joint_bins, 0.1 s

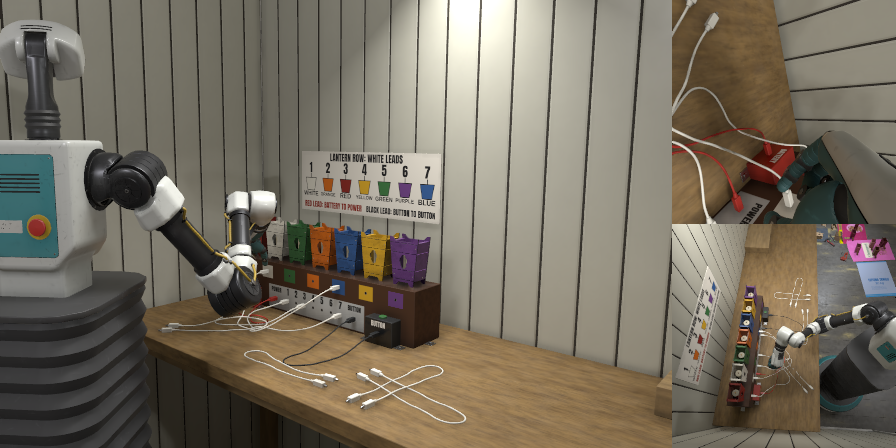R joints 20 30 114 45 -88 -66, 524 -317 173, 49 -32 -81, 35 92 -15, 11, tips 15 29 124, 15 66 125, 6 43 74, -10 40 66, -21 39 60. Torso joints 415. Base. Camera -1149 -686 530, 99 8 -14, 9 -100 0

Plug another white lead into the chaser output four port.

128 128 128 128 128 128 28 128 128 128 128 128 128 128 128 128 128 128 128 128 128 128 128 125 121 127
